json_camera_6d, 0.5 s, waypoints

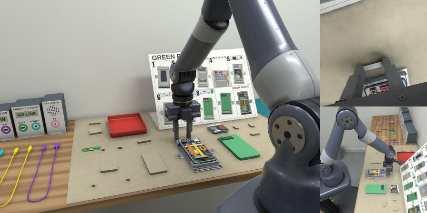R 78 103 920, 3 94 34, 97 -11 23, 34. Base. Camera 427, -3 -94 -34
{"arm": {"position": [0.078, 0.103, 0.920], "rotation": [-0.257, -0.322, 0.911, 0.966, -0.113, 0.232], "gripper": 0.034}, "base": [0.000, 0.000, 0.000]}

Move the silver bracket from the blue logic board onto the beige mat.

{"arm": {"position": [0.077, 0.103, 0.920], "rotation": [-0.256, -0.322, 0.911, 0.966, -0.113, 0.232], "gripper": 0.049}, "base": [0.000, 0.000, 0.000]}
